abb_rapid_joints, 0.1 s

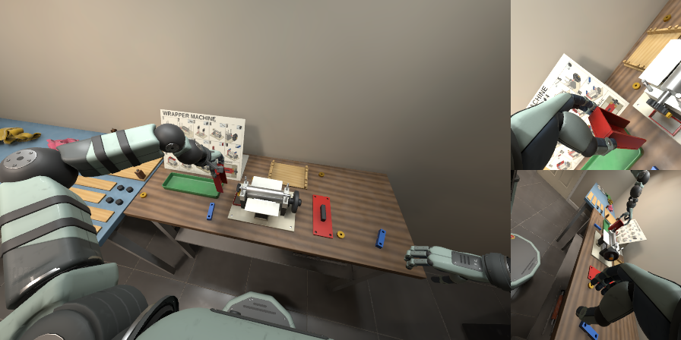R joints 119 106 80 118 84 -30 -135, 297 -387 189, 0 0 -100, 43 90 0, 41, tips 13 12 104, 18 66 105, 3 66 105, -11 67 102. L joints 111 54 71 111 61 18 -40, 533 239 190, 0 0 -100, -100 6 0, 48, tips 13 -10 104, 20 -71 105, 6 -71 105, -8 -36 47. Torso joints 815. Base. Camera 130 16 686, 65 12 -75, 18 -98 0
T_ROB_R: MoveAbsJ [118.9,106.3,80.1,118.0,84.3,-29.9,-135.5], vmax, fine, tool0;
T_ROB_R: g_MoveTo 41.2;
T_ROB_R: Set_thumb [13.0,12.4,104.1];
T_ROB_R: Set_index [18.0,66.1,105.3];
T_ROB_R: Set_middle [3.3,66.3,105.0];
T_ROB_R: Set_ring [-10.6,66.5,102.4];
T_ROB_L: MoveAbsJ [111.1,53.9,71.3,110.6,61.2,18.1,-39.8], vmax, fine, tool0;
T_ROB_L: g_MoveTo 48.3;
T_ROB_L: Set_thumb [13.1,-9.9,104.4];
T_ROB_L: Set_index [19.9,-70.5,105.2];
T_ROB_L: Set_middle [5.6,-70.9,105.2];
T_ROB_L: Set_ring [-8.3,-35.7,47.3];
Set_torso [814.7];
Set_base [0.0,0.0,0.0];

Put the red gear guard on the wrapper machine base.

T_ROB_R: MoveAbsJ [118.9,106.2,80.0,117.7,84.3,-29.9,-135.7], vmax, fine, tool0;
T_ROB_R: g_MoveTo 40.8;
T_ROB_R: Set_thumb [13.0,11.8,104.1];
T_ROB_R: Set_index [18.0,66.4,105.4];
T_ROB_R: Set_middle [3.3,66.1,105.0];
T_ROB_R: Set_ring [-10.6,66.7,102.4];
T_ROB_L: MoveAbsJ [111.1,53.7,71.4,110.5,61.3,18.1,-39.7], vmax, fine, tool0;
T_ROB_L: g_MoveTo 33.5;
T_ROB_L: Set_thumb [15.0,-36.0,98.7];
T_ROB_L: Set_index [18.7,-56.3,103.5];
T_ROB_L: Set_middle [5.3,-57.5,102.3];
T_ROB_L: Set_ring [-8.3,-35.8,47.3];
Set_base [-1.3,9.7,-1.9];
